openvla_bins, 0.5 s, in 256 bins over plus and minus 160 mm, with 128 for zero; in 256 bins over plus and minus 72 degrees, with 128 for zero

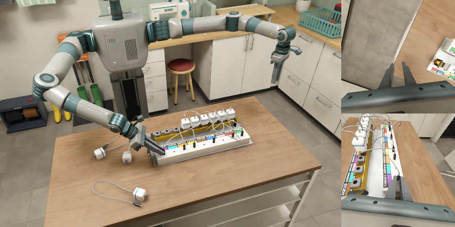R -46 181 1192, 73 54 42, 1 61 -79, 12. L 588 -190 1393, 4 79 62, -67 48 -56, 28. Base. Camera 949, -5 -79 -62

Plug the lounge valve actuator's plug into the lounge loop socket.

128 127 128 128 128 128 51 128 128 128 128 128 128 56 128 128 128
